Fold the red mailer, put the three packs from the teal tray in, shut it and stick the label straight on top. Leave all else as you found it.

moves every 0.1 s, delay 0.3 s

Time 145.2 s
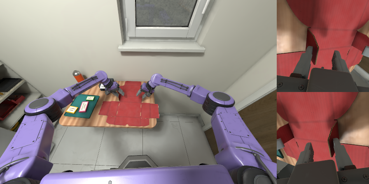C551 R504657364450587503587550495046e587590303 L468657366550587497587450495045e408590293

R494510500 L506510499
R511485499 L489486500
R528465498500500499500 L472465501500500501500e478484494
R549458498500500494500e542473494 L452458504501500505500e471477491
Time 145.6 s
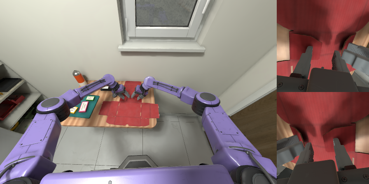C551 R494665364450587502587550495046e577595305 L478665365550587497587450495045e415593295

R561465492499500488500e543471491 L439465500501500512500e469475488
R564483473499500479500e539469490 L434483482501500522500e463473482
R558499452498500472500e533467490 L436499460501500528500
R541513431498500473500e529472489 L451512437501500527500
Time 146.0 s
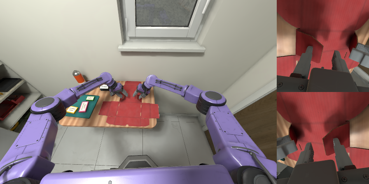C551 R500658364451587503587549495046e584590304 L472658366549587498587451495045e410589293

R523520419498500479500e521481491 L467520422501500521500
R509524412499500485500e516489492 L482524413501500514500
R501525412499500489500e509495495 L490525412500500510500
R498522422499500492500e506497497 L495523421500500507500
